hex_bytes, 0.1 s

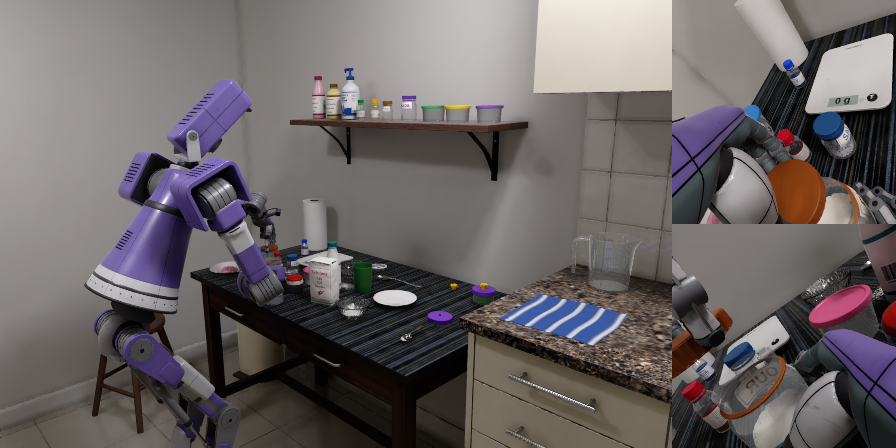R -262 674 2020, -20 39 90, 98 0 21, 74, tips 15 5 126, 21 93 127, 4 95 126, -12 96 122. L -274 566 2028, 0 100 1, -10 1 -99, 59, tips 16 -10 125, 24 -84 125, 6 -84 125, -10 -43 56. Base. Camera 710, -1 23 97, 100 2 0

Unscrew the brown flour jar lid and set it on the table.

8008008008008008000008008008008008008007FF7F27F780080080076B7E77C27EF8068D489A800800800800800800800800800800800800800800800
